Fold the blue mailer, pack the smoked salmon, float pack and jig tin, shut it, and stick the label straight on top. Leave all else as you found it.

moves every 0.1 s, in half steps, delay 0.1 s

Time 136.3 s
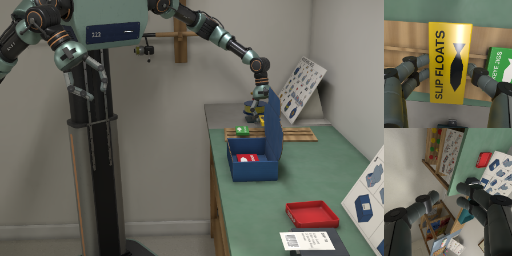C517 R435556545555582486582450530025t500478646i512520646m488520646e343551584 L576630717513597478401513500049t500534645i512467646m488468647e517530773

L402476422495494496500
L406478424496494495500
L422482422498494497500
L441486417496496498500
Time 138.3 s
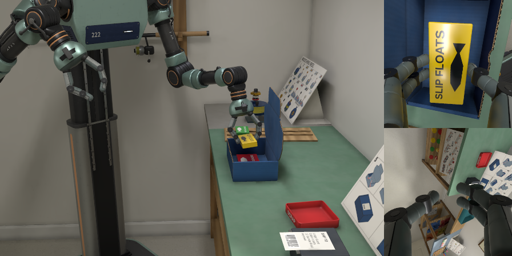C517 R434557545555582486582450530025t500478646i512520646m488520646e342551584 L550626639518595475402517494049t500534645i512467646m488468647e488580713

hold
hold
hold
L505526496503500508500
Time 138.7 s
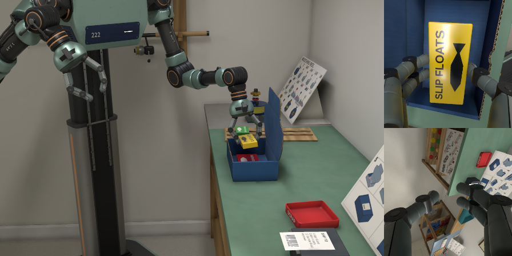C517 R435557545555582486581450529025t500478646i512520646m488520646e342551584 L550627639518595475402517494049t500534645i512467646m488468647e488580713

L510552490509502515500
L512564486510504520500
L511560489509504518500
L508548494506502511500
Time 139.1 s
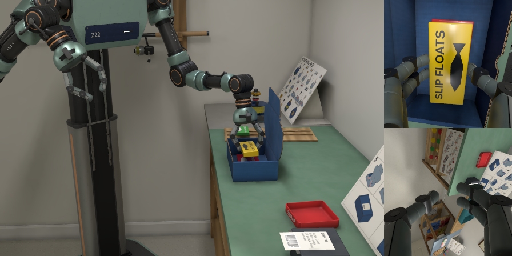C517 R435557545555582486582450529025t500478646i512520646m488520646e343551584 L552638636507598481400506497049t500534645i512467646m488468647e494576704

L501530502
L498514504
hold
hold
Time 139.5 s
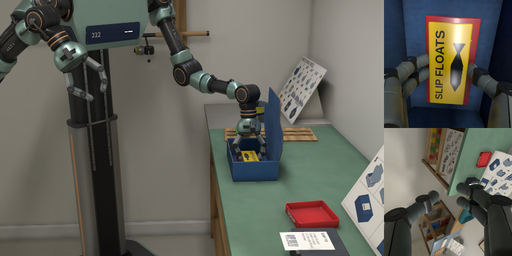C517 R435557545555582486582450529025t500478646i512520646m488520646e342551584 L553644636504598483400503498049t500534645i512467646m488468647e495576703

hold
hold
hold
Lt500493499i500506499m500506499
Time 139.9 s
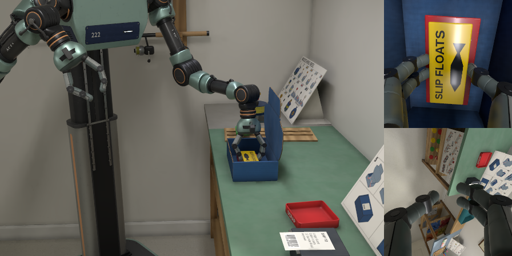C517 R435557545555582486582450529025t500478646i512520646m488520646e342551584 L553644636504598483400504498049t500534645i512467646m488468647e495576702

Lt500501500i500501500m500501500
Lt500501500i500498500m500498500
Lt500502500i500497500m500497500
Lt500503500i500496500m500496500
